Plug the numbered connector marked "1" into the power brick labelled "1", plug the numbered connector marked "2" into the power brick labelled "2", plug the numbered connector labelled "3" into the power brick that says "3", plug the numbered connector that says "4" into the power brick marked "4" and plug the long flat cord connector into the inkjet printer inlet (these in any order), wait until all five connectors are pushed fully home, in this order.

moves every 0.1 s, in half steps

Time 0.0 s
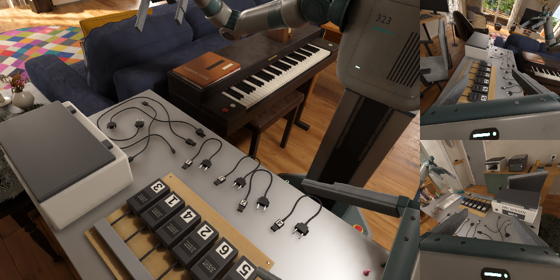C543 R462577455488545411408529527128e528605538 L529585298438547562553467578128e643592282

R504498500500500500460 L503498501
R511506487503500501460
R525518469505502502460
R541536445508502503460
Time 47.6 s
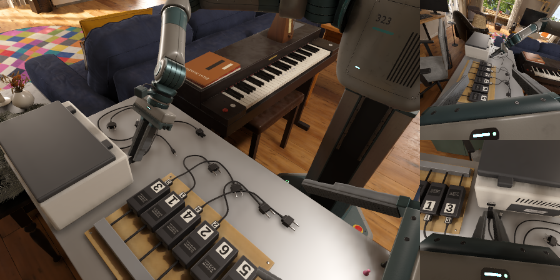C543 R448648385460581458429500570018e482563493 L529585298438547562553466578128e643591282

R495498491501502502500
R495498491
R495498491
R494496492
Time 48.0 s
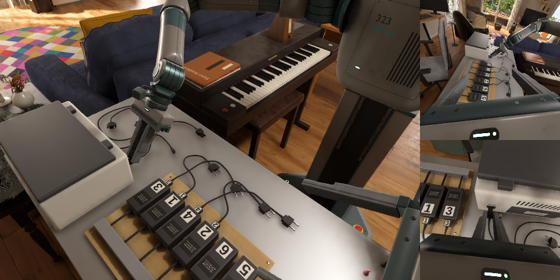C543 R447648383459581459429499570018e482564491 L529585298438547562553466578128e643591282

R493496490
R493496490
R492496488
R491498487
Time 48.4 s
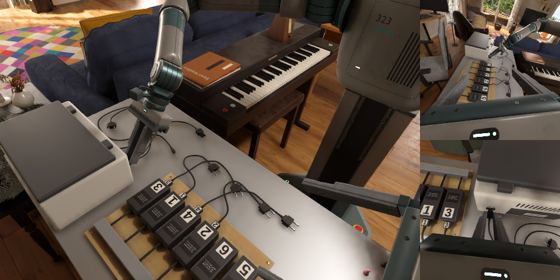C543 R446648383459582459429499571018e482564490 L530585298438547562553467578128e643591282

R488498486
R488498486
R487498484
R485498483 L500500500
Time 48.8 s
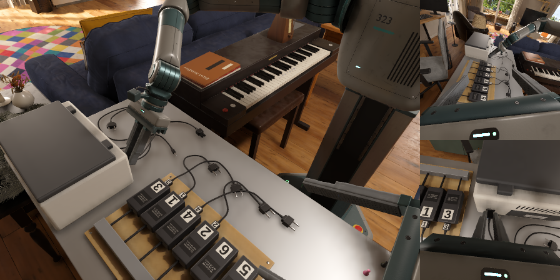C543 R445648382459582460429499571018e481564488 L530585298438547562553467578128e643591282

R485498483
hold
R492496488
R496496493
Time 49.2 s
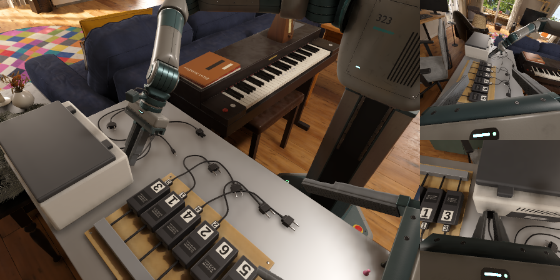C543 R444648381460582460429499570018e481564487 L530585298438547562553466578128e643591282

R498496496
R503496501
R506496503
L504498500
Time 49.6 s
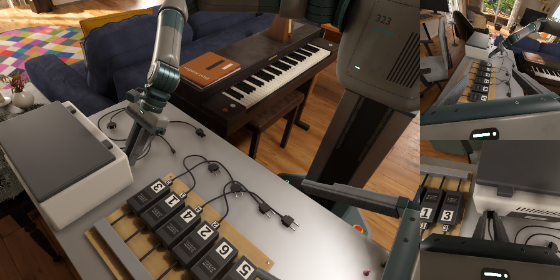C543 R444648381459582460429499570018e481564488 L529585298438548562552466578128e643591282

hold
hold
R505496502
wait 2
R503496501
hold
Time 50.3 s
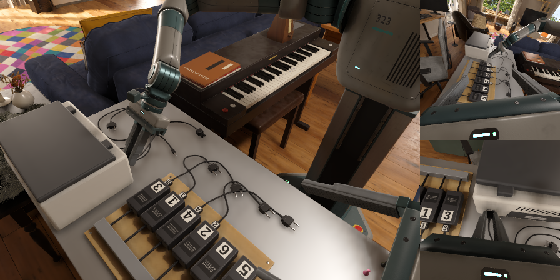C543 R444648381459581459429499570018e481564489 L529585298438547562553466578128e643591282

hold
hold
R504496503500500500515
R505496502500500500510
hold
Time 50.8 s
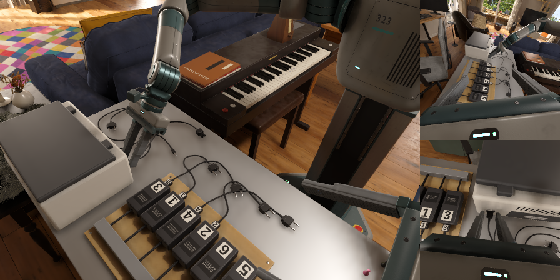C543 R444648381459581459429499570030e481564489 L529585298438547562553466578128e643591282

R505496502
L503498501
R503498501
R504492503
R513478511
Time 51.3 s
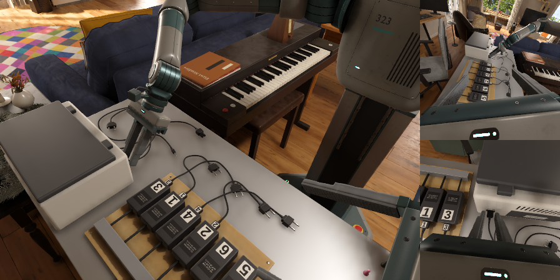C543 R445648382459581459429500570028e481564489 L529585298438547562553466578128e643591282

R525456523
R538432539
R548416549
R555408555
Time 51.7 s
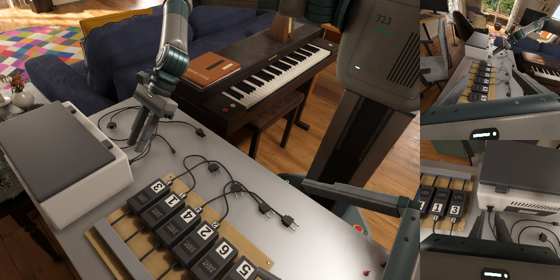C543 R451637388459581459429499570028e483561497 L529585298438547562553466578128e643591282

R554408553
R549416547
R541430540
R532448531
